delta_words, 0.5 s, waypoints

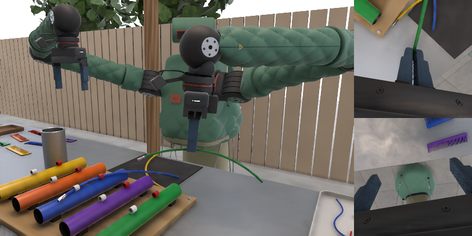R -346 74 885, 0 100 0, -88 0 47, 110. L 32 178 567, -8 100 1, 8 0 100, 4. Camera 1127, 0 20 98, 100 0 0

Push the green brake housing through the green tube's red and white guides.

R right 0 L right 25 down 20 near 20 tipnear 1 ccw 17 tipleft 7 close 4
